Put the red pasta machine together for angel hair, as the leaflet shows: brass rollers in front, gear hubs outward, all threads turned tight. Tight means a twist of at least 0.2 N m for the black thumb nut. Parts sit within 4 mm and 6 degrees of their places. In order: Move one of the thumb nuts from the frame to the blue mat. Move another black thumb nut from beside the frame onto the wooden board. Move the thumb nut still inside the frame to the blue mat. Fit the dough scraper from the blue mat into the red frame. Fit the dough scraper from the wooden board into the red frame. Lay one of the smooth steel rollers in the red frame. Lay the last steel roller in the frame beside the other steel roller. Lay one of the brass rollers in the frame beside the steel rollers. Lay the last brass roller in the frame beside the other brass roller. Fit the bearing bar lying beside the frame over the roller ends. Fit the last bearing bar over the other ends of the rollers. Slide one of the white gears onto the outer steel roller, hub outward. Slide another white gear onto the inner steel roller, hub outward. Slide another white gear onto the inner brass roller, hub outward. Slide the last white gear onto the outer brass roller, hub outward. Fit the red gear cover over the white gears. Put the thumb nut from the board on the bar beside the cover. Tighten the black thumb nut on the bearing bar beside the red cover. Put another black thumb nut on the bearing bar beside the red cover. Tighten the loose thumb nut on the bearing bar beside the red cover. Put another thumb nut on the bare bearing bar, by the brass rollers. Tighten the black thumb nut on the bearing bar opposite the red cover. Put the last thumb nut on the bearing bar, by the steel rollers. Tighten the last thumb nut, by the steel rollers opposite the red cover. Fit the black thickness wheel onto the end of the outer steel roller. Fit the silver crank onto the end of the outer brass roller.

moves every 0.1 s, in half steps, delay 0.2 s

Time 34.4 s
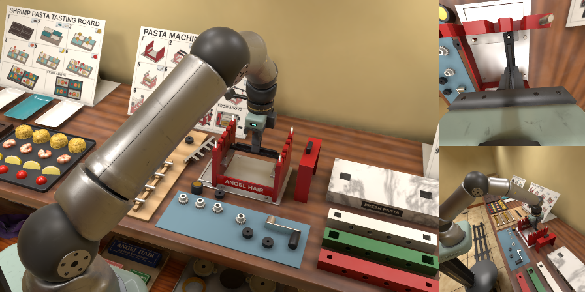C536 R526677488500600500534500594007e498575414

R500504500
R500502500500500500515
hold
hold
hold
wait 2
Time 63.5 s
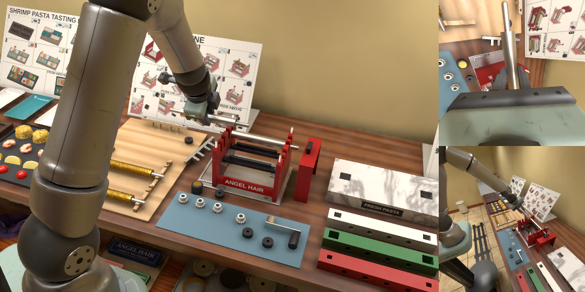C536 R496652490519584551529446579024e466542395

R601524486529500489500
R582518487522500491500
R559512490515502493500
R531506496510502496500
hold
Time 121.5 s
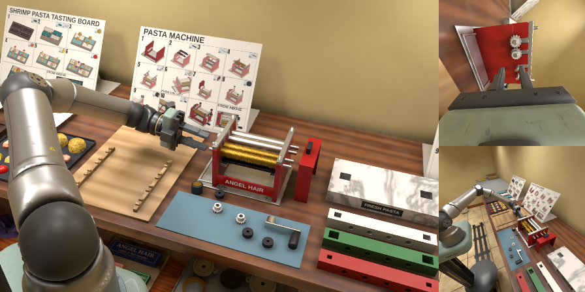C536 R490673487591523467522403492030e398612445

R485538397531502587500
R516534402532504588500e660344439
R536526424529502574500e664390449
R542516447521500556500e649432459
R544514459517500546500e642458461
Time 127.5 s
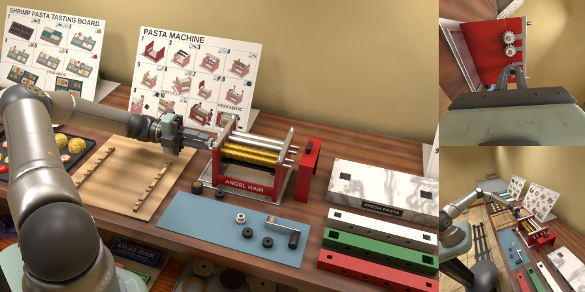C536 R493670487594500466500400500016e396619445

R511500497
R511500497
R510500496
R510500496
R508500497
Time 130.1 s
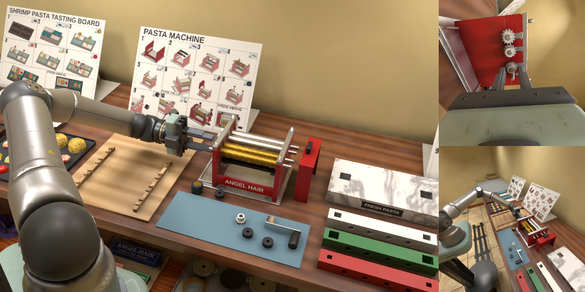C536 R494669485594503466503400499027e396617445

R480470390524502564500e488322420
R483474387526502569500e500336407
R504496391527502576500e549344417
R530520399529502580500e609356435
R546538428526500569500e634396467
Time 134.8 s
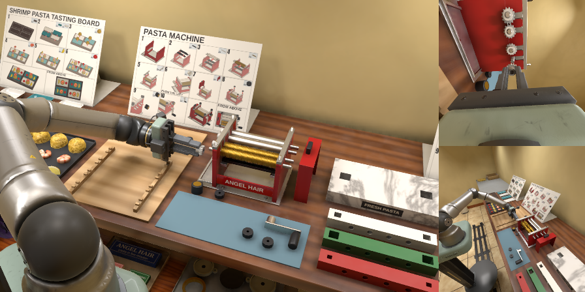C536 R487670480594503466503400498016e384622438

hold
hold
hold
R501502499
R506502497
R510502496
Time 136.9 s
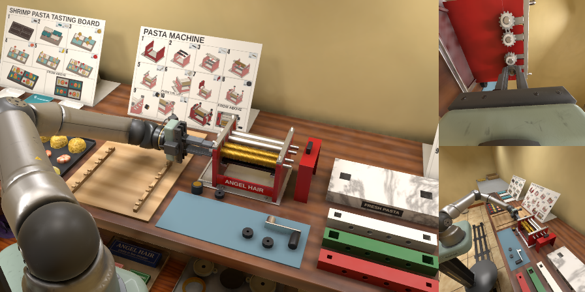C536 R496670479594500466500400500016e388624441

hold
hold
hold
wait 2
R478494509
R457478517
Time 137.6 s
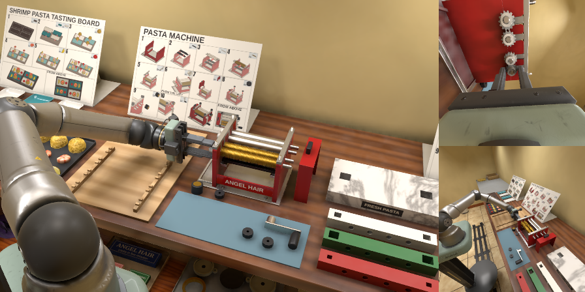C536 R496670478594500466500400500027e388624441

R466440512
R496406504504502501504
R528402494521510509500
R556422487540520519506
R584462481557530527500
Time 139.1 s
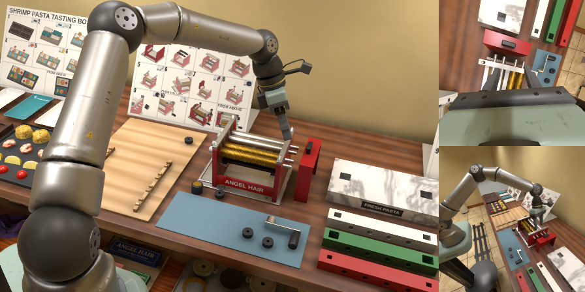C536 R545654474528595483492485401053e451572438

R542514496521528528500
R520510499510514515500
hold
hold
R499500501500500500500
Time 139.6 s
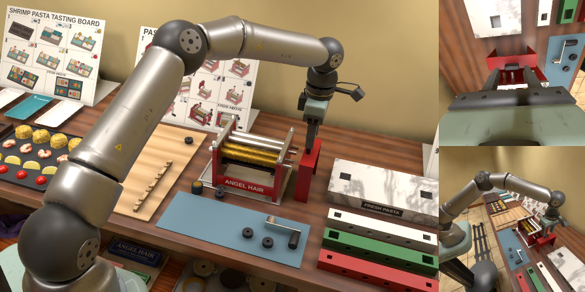C536 R558657472500600500465500406053e480578431

R500500500
R500504500
R499518499
R499532499
R500536500
R501532499
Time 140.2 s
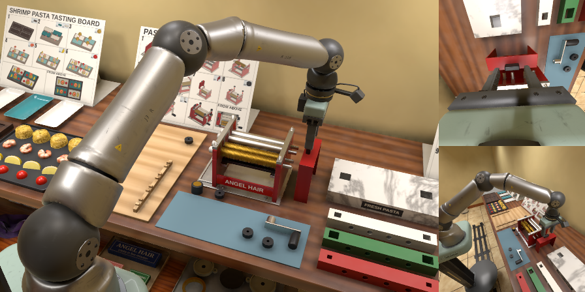C536 R558659472500600500465500406053e480579431

R501520499
hold
hold
R500500500501500499460
R500500500501500499460
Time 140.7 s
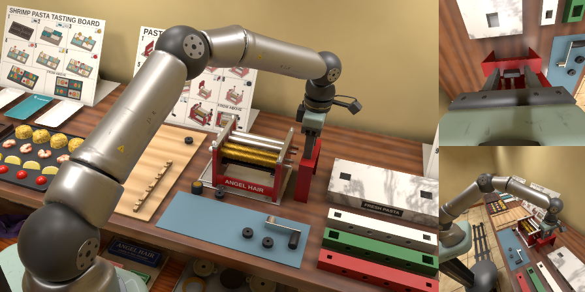C536 R558665472500600500465500406053e481581433

R500498500500500500460
R500500500
hold
hold
hold
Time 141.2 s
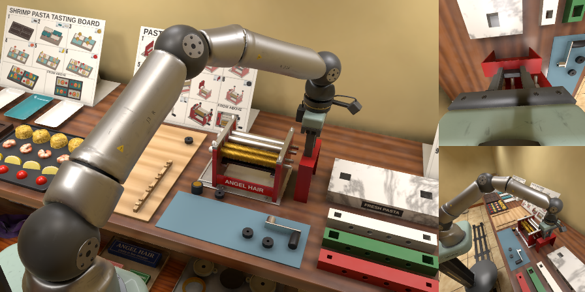C536 R558665472500600500465500406035e481581433

hold
R500466500
R500430500e491478492
R500398500e490472488
R499382501
R496374502
R487376502
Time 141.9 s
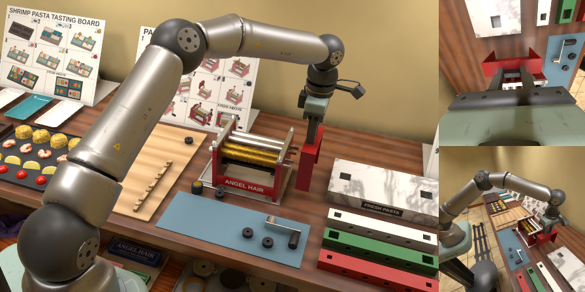C536 R558652472500600500465500406035e479577431

R459394511
R428414523
R402448531
R386480535
R379494537e409464500
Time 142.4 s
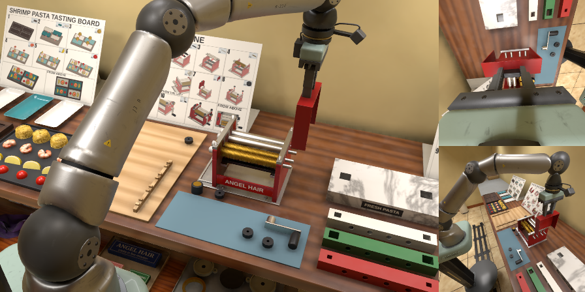C536 R549621475500600500465500406035e473566425

R379498537
R379500537
R382504534
R388526534
R402554531500498500500
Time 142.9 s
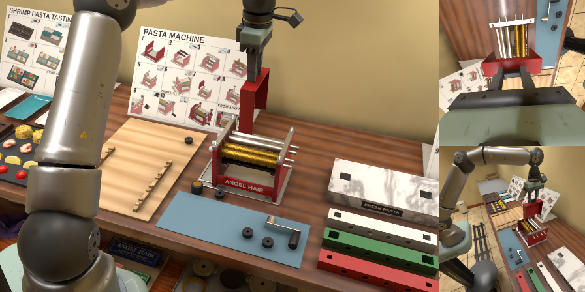C536 R517619485500600500465500406035e450556423

R434586520
R466610509e477524527
R487622505
R496618502
R501594499
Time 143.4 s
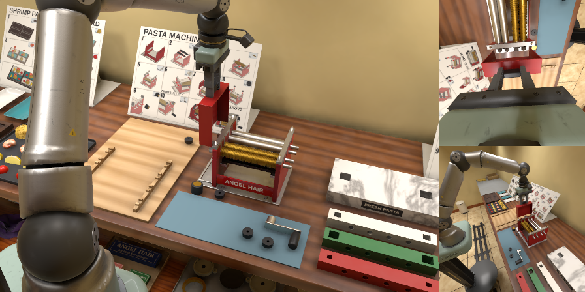C536 R495637491500600500466500406035e437556425

R503566500
R500534500
R499510499
hold
hold
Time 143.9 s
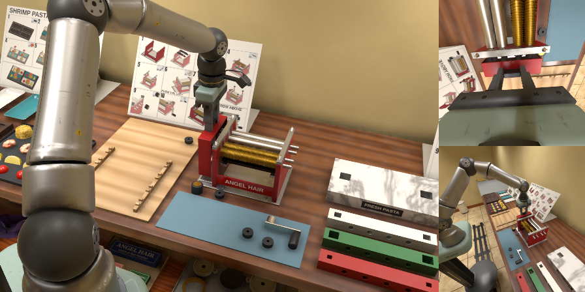C536 R494660491500600500466500406035e437563432

hold
R503500500
R507502498
R510504498
R508504497
R506504497
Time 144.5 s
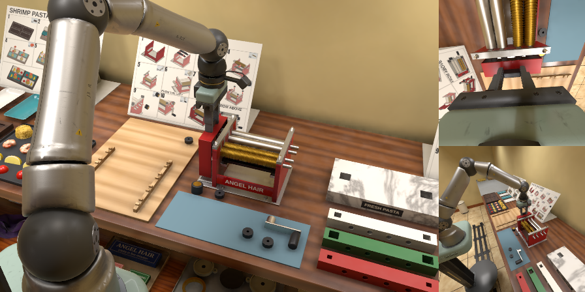C536 R495660491500600500466500406035e438563432

R504506498
R501510499
R500510500
R500508500
R501508499
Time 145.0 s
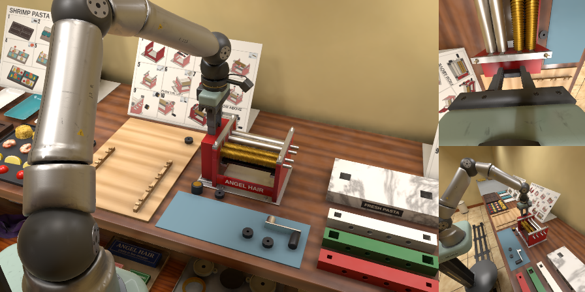C536 R496662491500600500466500406035e439564432

hold
R500502500
hold
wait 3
R500502500501500499516
hold
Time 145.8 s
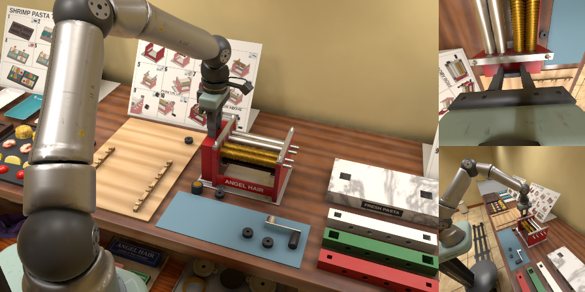C536 R496664491500600500466500406035e439565433

hold
hold
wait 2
R499472501500494500500
R496448507500484500496
R488452519500456500500
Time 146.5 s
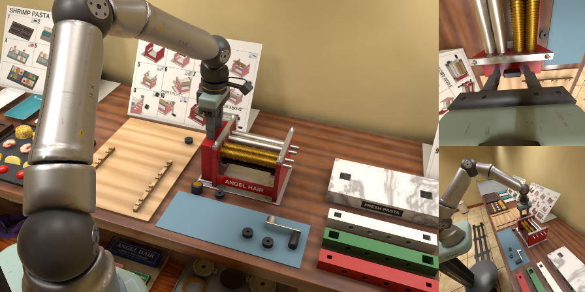C536 R496663490501600500466500406051e439565433

R478474532500428500493e506496497
R473488540500412500500
R471496542500404500497
R473508540499402499500
R473522540499404499500
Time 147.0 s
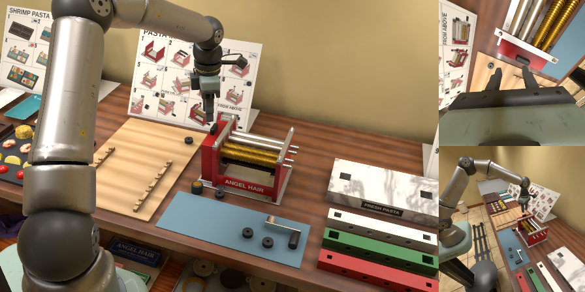C536 R491654498500600501525500403041e440562430

R471538542499404501500
R471552542499404501500
R471570542500404500500
R471582542501404501500e515550534
R474584539501408501500
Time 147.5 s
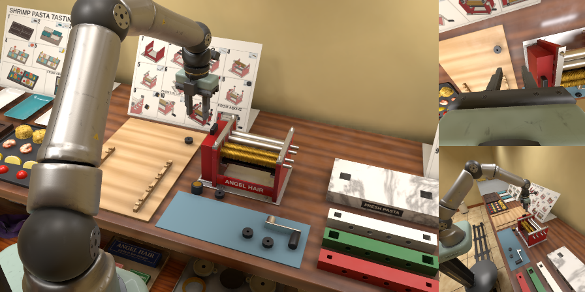C536 R483664509500600500593499463041e446568435

R477578533500418500500
R481560526500436500500
R488542519501456501500
R493520510503478500500
hold
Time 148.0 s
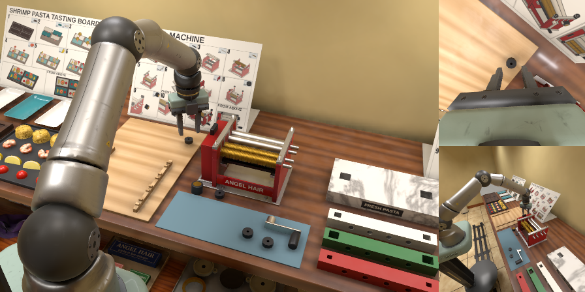C536 R477684519500600499593500536041e450582443

R499498501500500500500
hold
hold
R500514497
R501530496
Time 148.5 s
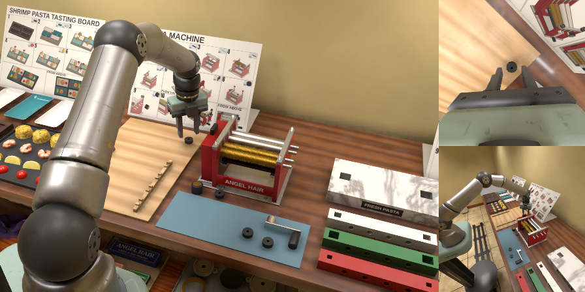C536 R476686519500600500591500541041e451584444

R501534499
R500528500
R500516500
hold
hold
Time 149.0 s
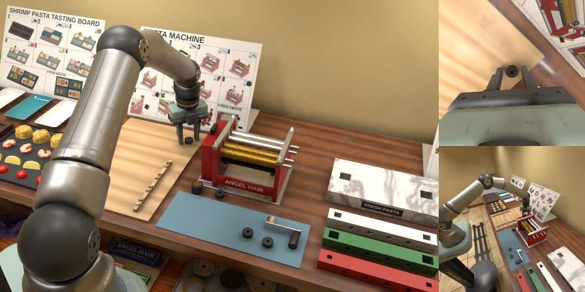C536 R476692519500600500591500541041e451587446

R500500500500500500460
hold
hold
hold
hold
hold
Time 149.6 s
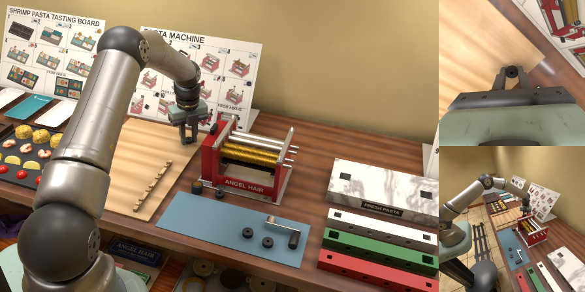C536 R477693519500600500591500541025e451587446

R504470498500494500500
R510436496500482500500
R524410487500454500500
R541402481500426500500
R550398476500410500500
R555402475500402500500
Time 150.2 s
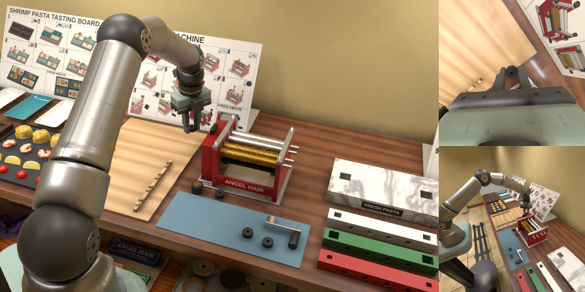C536 R480678517500600500577500563025e453580442

R555420475499398499500e539466462
R556440473499396499500e539476468
R556460473499394501500e545484471
R557478474499396501500
R553496476500402500500
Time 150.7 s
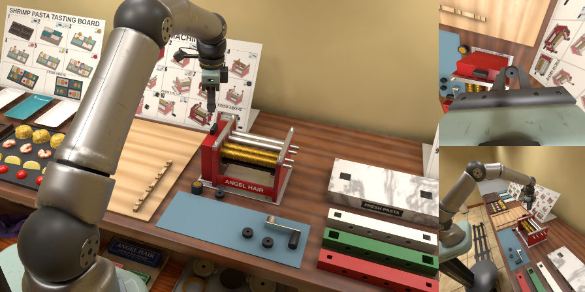C536 R496656510500600500492500600025e465568430

R546504478500412500500
R536504482500432500500
R525504488500452500500
R511502494500476500500
R504500498
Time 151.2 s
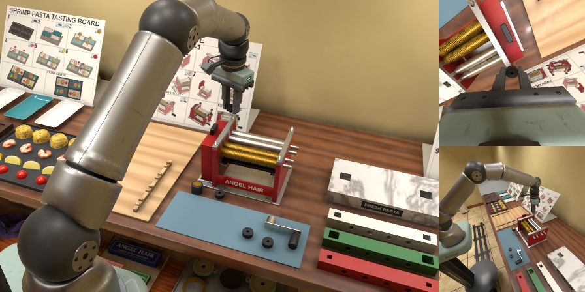C536 R508655504500600500423500564025e477567425

R499500501500498500500
hold
R500500500
hold
R500504500
R500510500
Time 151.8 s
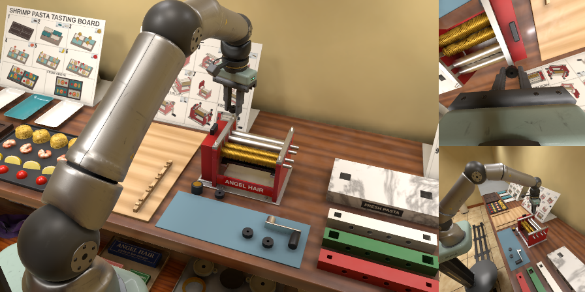C536 R509655504500600500419500558025e478568424

R500512500
R500512500
R500510500
R500512500
R500512500
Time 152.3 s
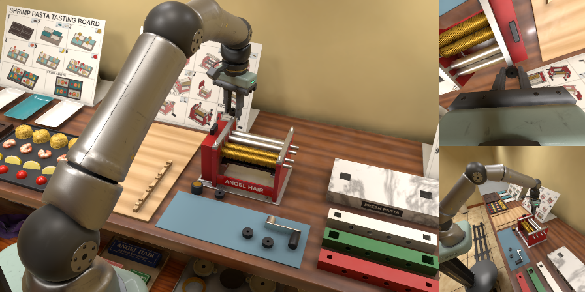C536 R509658504500600500419500558025e479568424

R500510500
R500510500
R500500500
hold
hold
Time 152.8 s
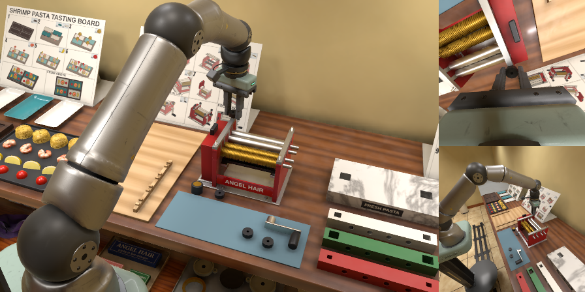C536 R509659504500600500419500558025e479569425

hold
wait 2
R499500501500550500500
R499500501500600500500
R499500501500616500500
R500500500500616500500
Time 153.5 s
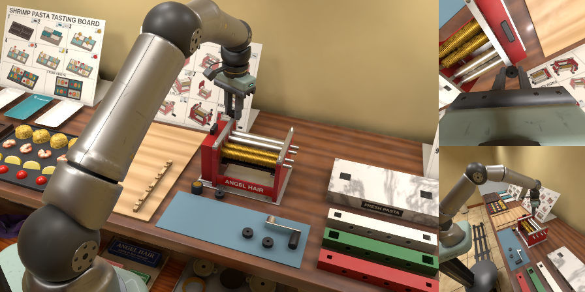C536 R509659504500600500437500578025e478569425

R500500500500616500500
R499500501500618500500
R499500501500618500500
R499500501500616500500e468502516
R499500501500616500500
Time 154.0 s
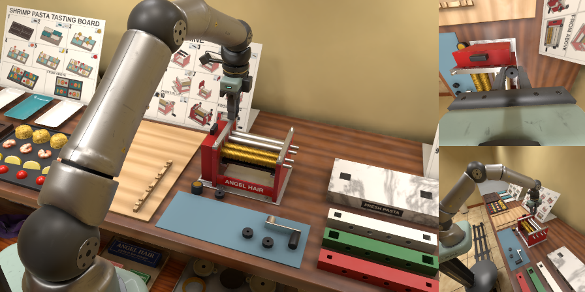C536 R509659504500600500543500590025e471568428

R499500501500616500500
R499500501500616500500
R499500501500616500500
R499500501500616500500
R499500501500616500500
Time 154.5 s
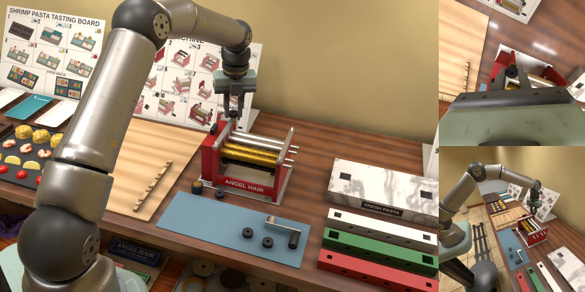C536 R509659504500600500600500501025e464569432

R499500501500616500500
R499500501500616500500e469512518
R500500500500618500500
R500500500500618500500
R500500500500616500500
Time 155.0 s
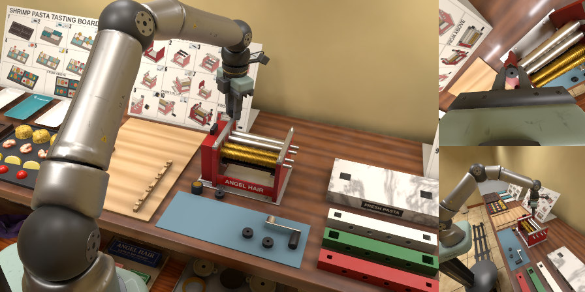C536 R509659504500600500545500411025e456571436

R499500501500616500500
R499500501500616500500
R499500501500616500500e475520515
R500500500500618500500
R500500500500618500500
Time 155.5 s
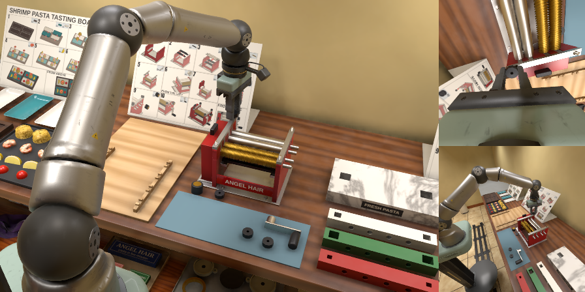C536 R509659504500600500439500421025e450575440

R500500500500616500500
R499500501500608500500
R499498501500566500500
R499498501500514500510
R500498500500454500500e503496497
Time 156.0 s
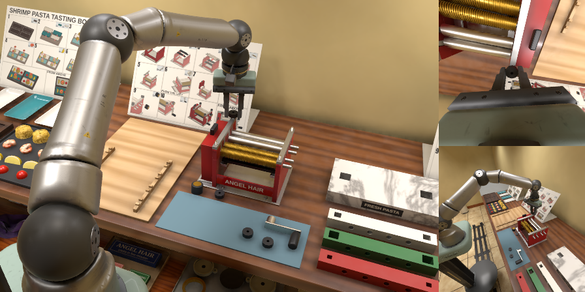C536 R509659504500600500401500513025e445580443

R501500499500406500500
R501502499500386500500
R500500500500384500500
R499500499500384500500
R500500500500384500500
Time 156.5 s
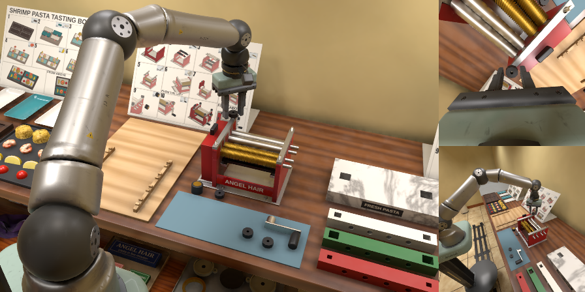C536 R509659504500600500414500449035e447578442

R500500500500382500500e519486488
R500500500500382500500
R500500500499384501500
R501498499500384500500
R500500500500384500500
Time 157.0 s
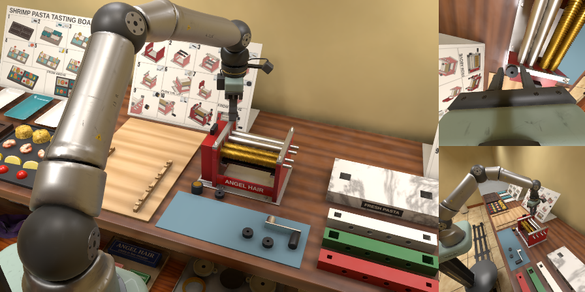C536 R509659504500600500509500400035e453573438

R499500499500384500500
R501500501500384500500e519492488
R500500500500384500500
R500500500500384500500
R501500499500384500500
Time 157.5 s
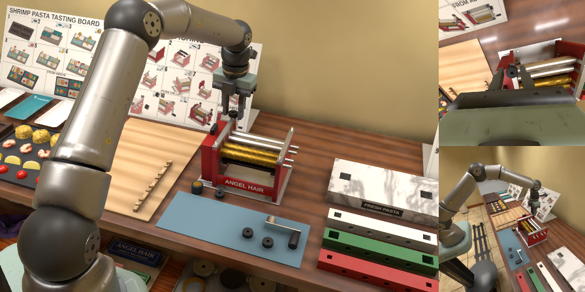C536 R509659504500600500593500464035e460570434

R500500500500384500500
R499500501500384500500
R500500500500382500500
R500500500500384500500
R500500500500384500500e519498488
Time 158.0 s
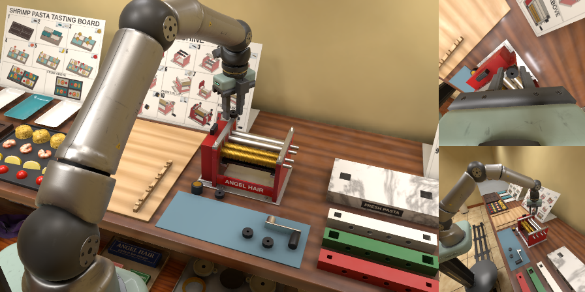C536 R509659504500600500573500568035e467568430

R500500500501384499500
R500500500500384500500
R501498499500392500500
R500500500500434500500
R499500501500486500465
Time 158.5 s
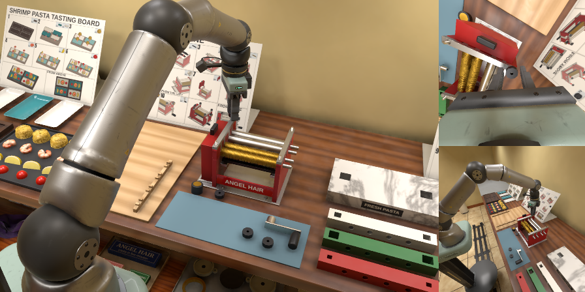C536 R509659504500600500471500596035e474568427

R499500501500546500500
R500500500501594501500
R500500500501614501500
R500500500500618500500
R500500500500618500500e468502516
